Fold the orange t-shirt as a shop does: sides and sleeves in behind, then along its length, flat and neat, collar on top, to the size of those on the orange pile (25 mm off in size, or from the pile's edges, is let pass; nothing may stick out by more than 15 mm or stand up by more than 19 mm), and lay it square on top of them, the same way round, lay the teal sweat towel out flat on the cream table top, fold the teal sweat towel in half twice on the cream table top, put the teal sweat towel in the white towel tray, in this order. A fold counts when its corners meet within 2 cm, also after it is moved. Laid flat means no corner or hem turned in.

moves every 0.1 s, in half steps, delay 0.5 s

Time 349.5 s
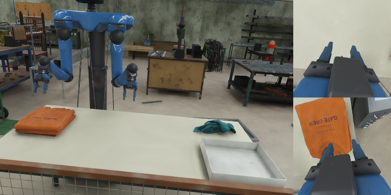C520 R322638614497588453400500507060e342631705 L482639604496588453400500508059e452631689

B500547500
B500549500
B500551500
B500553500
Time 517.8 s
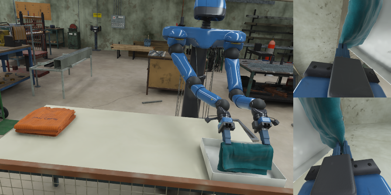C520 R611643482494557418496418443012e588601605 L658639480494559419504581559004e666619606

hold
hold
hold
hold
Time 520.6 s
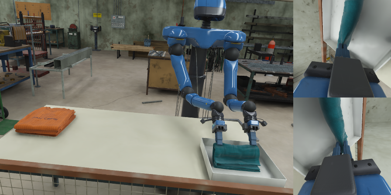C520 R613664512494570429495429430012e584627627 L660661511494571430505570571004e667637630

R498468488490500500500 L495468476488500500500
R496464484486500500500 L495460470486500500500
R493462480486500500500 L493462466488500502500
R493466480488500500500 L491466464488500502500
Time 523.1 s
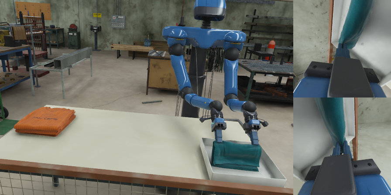C520 R611658509494563422496422437012e584628628 L658654503494563423504577563004e666635625

R500520508510500500500 L500520514510500500500
L500506504504500500500
hold
hold
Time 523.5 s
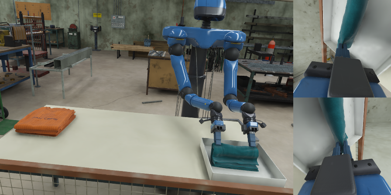C520 R611665513495571430495430429012e584628628 L658662510495571430505570571004e666637629

hold
hold
R500512504508500500500 L500514508510500500500
R500524510516500498500 L500530516520500499500
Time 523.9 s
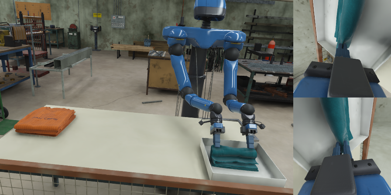C520 R611668514495574433495433426012e584627627 L659665512495574433505567574004e666637629

R500528512522500497500 L501534518526500499500
R500528510526500499500 L500534516526500497500
R500526508526500499500 L502530514526500497500
R500522506524500497500 L500528512524500499500
R500512504514500498500 L500516506514500500500
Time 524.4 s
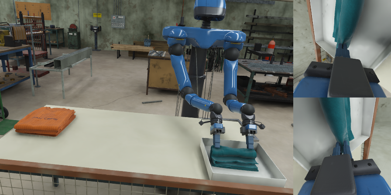C520 R612670515495578437495437422012e584626626 L659668513495579439505561579004e666636628

hold
L500498502
hold
hold
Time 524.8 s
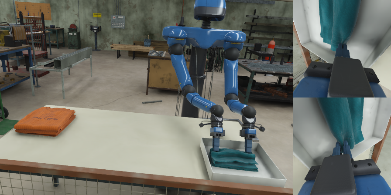C520 R612676517496588453494452412012e585620619 L659675516496589455506545589004e666632622

hold
R500502500
R500502500
hold
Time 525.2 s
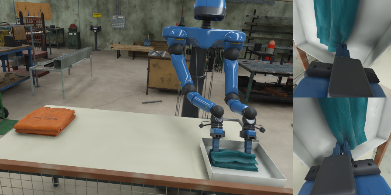C520 R612676517497589454494454411012e585619618 L659676517496590456506544590004e666632621

hold
R500500500504500500512 L500500500504500500513
R500502500508500500524 L500502502508500500525
R500502504512502500500 L500502504512500500500
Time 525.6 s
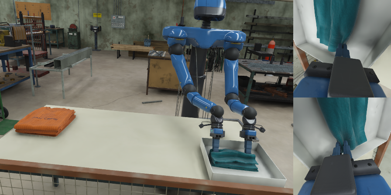C520 R612677517497589454494454411012e585619618 L659676516496590456506544590004e666632621

R500500510514502500526 L500502508514500498520
R500496510512500500500 L500496510512500498500
R500490508508500500500 L500490512508500500500
R500478508506500500500 L502478508504500500500
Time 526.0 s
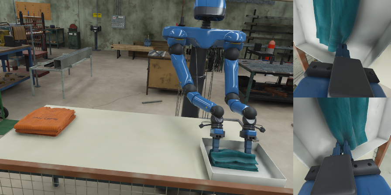C520 R612677517497590457494457410012e586617617 L659676517496591459506541591010e666631620

R500466506 L502466504
R498454502496500500500 L504454500498500500500
R496450500492500500500 L504452496
R498466498 L502470496498500500500
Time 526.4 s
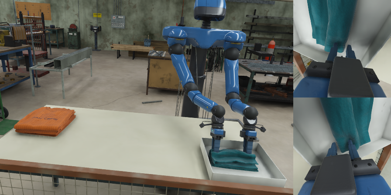C520 R612676519497593465493465407038e586614614 L659676519497594467507533594030e665629618

L500490500
R500500500
hold
R500500498 L500500496
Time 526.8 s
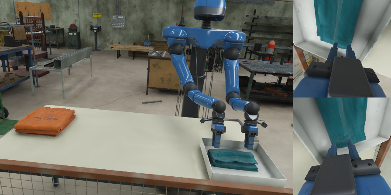C520 R612669519497593464493464407038e586615615 L660668519497594467507534594030e666629617

R498498490496500500500 L500498484498500500500
R497496478490500500500 L499498470496500500500
R495496466486500500500 L499498456494500500500
R495496458484500500500 L498498446492500502500
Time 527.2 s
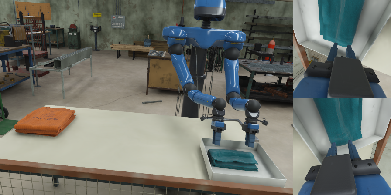C520 R611666519497593463493462408038e586616616 L660666519497594466507534594030e666628616

R495494454482500501500 L496496438490500502500
R493494454482500503500 L496496436490500500500
R493494452480500503500 L496496434490500500500
R493492452480500501500 L498496434490500500500
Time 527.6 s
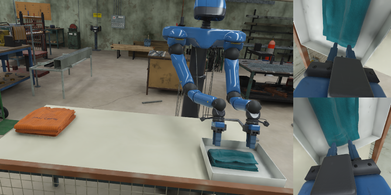C520 R611666516496591458494458409038e586616615 L660666514497593464507536593030e666626614

R493494456482500501500 L498496438490500500500
R495494460484500500500 L498496442490500500500
R495496466486500500500 L499496452492500500500
R497494472488500500500 L499496462494500500500
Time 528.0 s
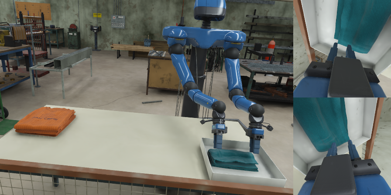C520 R610665505495584447494446416038e586613613 L659665500496591458506542591030e665618606

R498496486 L499498480
R500498496
hold
hold
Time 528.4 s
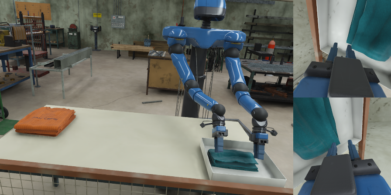C520 R608664495495576435494435424038e586606608 L658665486496587452506548587030e665600593

hold
hold
R498498502
L500498500
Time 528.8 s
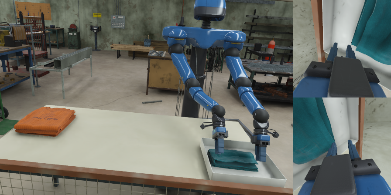C520 R608663493495574433494433426038e586604607 L658665483496587451506550587030e665593589

hold
hold
hold
hold
R500498502 L500498500e500518508
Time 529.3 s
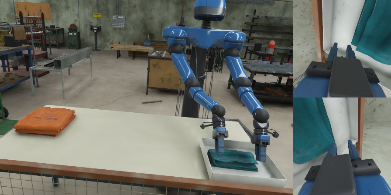C520 R608663493495574433494433426038e586605607 L658665483496587451506550587030e665593589

Re498520504 Le500536510
R500498500e498528504 Le500542510
Re498538504 L500496500e500556512
Re498544504 Le500558510
Re500538504 Le500546506
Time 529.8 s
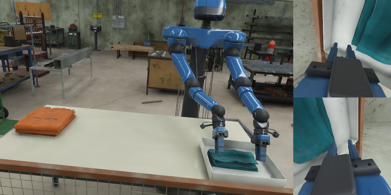C520 R608663493495574433494433426038e586605607 L658665483496587451506550587030e665593589

Re500538502 Le500542504
Re500534502 Le500536502
R500500502e500526500 L500500500e500528502
Re500518500 Le500520500
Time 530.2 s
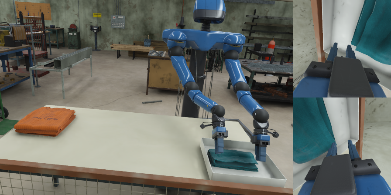C520 R608663493495574433494433426038e586611608 L658664483496587450506550587030e665602591

R500500500
hold
hold
hold
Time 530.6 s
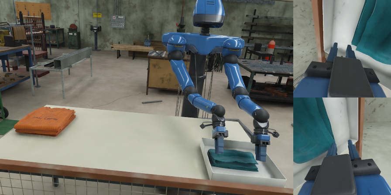C520 R608663493495574433494433426038e585621608 L658665483496587450506550587030e665612592

R496508514502498502496 L501504522506500498506
R495518526 L503508540514500498500
R493526520504500500500 L503516544520500497500
R492526506 L501522538522500499500
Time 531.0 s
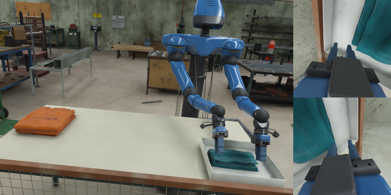C520 R608663493495574433494433426038e585622608 L658665483496587451506550587030e665613592

R492526490502500500496 L499528528518500499500
R493528476502500500500 L501530518514500500500
R495526474500500500496 L500532512512500500500
R495524480500500500500 L500528508508500498500
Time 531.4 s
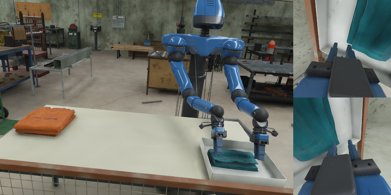C520 R607667497495576435495434425034e585626611 L659666489497591458507542591036e665616594

R496522486500500500496 L500524504504500498500
R496520490 L500522502504500500500
R498520496500500500496 L500516500
R500516498 L500512500
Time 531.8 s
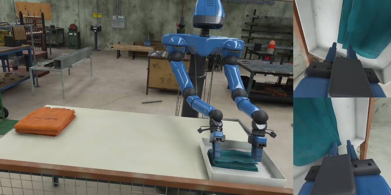C520 R605672493495576436495435424026e584622608 L659672494498595469507532595036e665615593

R500512500500500500496 L500510500
R498510500 L500508500
R498510500502500500496
hold
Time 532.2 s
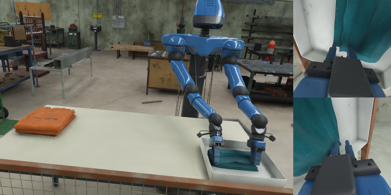C520 R604677490495576435495435424018e585612602 L659678495498596472507528596036e664608589

R498506500500500500497
hold
R498504500502500500497 L500506500
hold
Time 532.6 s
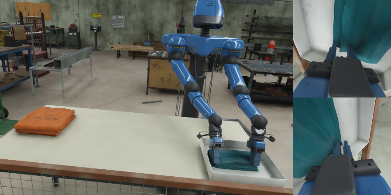C520 R605678490495576435495435424009e586609601 L659678495498596472507528596036e664607589

hold
hold
hold
hold
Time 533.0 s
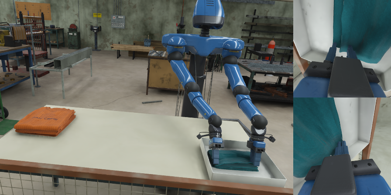C520 R605678490495576435495435424000e585609601 L659679495498596472507528596036e664607589

R500502506 L500506504502500500500
R502502516504500500500 L500504510506500500500
R505504522506500500500 L500506514508500500500
R505504522 L500506516508500500495
R507504524504500500500 L502504516508500498500
R507504524506500500500 L502506512508500498500
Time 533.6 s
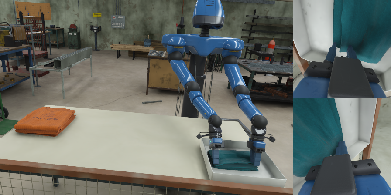C520 R605678490495576436495436424000e585608601 L659679495498596472507528596036e664607589

R507504518 L500506510508500500500
R504502510 L500506508
L500506506502500500496
L500504508
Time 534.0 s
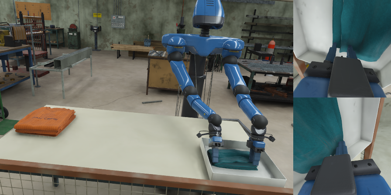C520 R605679495495578438495438422000e584620607 L659679498499598478507522597036e664606588

L500504506500500500496
L502506506498500500500
L502504506496500500496
R500504502 L500506508494500500500
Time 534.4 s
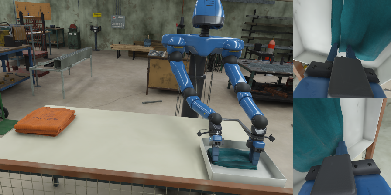C520 R606679497496579439495439421000e585623609 L659679499499598482507518598027e664602587

L500504508494500500496
L500506510496500500500
R500502502 L500506508498500500496
L500506508
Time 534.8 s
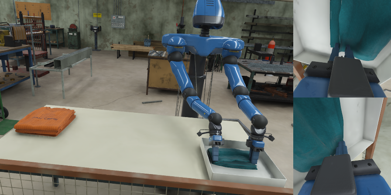C520 R606679497496579439495439421000e585623609 L659679500499598480507520598018e664611591

L500504504500500500497
hold
L500504502500500500497
hold
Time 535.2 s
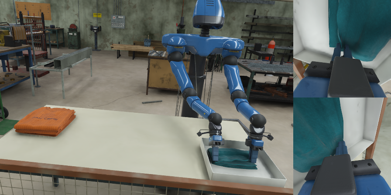C520 R606679497496579439495439421000e584623609 L659680502498597477507523597010e665619595

hold
hold
L500496500
L498486498498500500505
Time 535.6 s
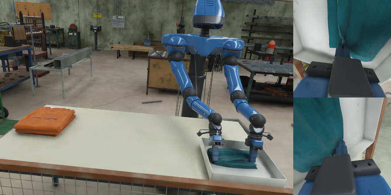C520 R606679497496579439495439421000e584623609 L659680502498597477507524597003e665620596

L496482492494500500500
L494482484492500500500
L493486478490500500500
L493492476490500500500
L493502478490500500500
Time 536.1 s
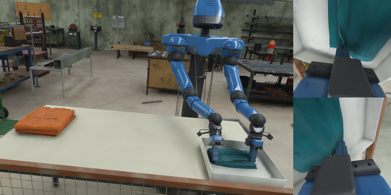C520 R606679497496579439495439421000e584623609 L659678502498597476507524597003e665620596

L495508480490500500500
L496514486
L496516492
hold
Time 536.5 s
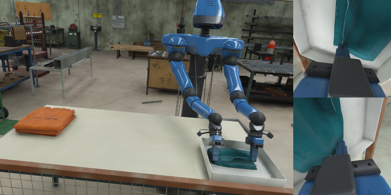C520 R606679497496579439495439421000e584623609 L658676498498595470507530595003e664619595

hold
hold
hold
L498500494
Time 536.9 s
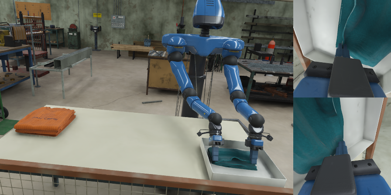C520 R606679497496579439495439421000e584623609 L657678495498594466507534594003e663618594

L496500490
hold
hold
hold
L500500498500500500510
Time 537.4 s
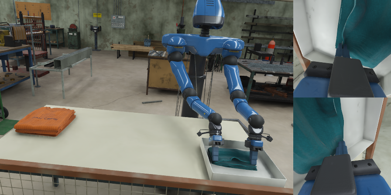C520 R606679498496579439495439421000e584623609 L657678495498594466507534594003e663617594

L500498494
L500496492
L500498494500500500505
L500498494
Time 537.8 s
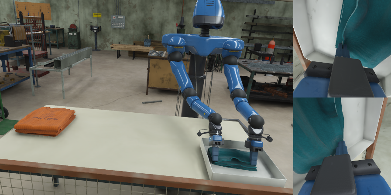C520 R606679498496579439495439421000e584623609 L656678493498594466507534594003e663615593

L500498494
hold
hold
hold
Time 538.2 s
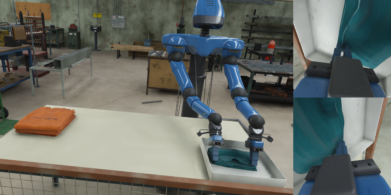C520 R606679497496579439495439421000e584623609 L656678492498594466507534594018e663612591

L500498498498500500500
L500498496496500500500
L500498494496500500500
L502496492496500500500
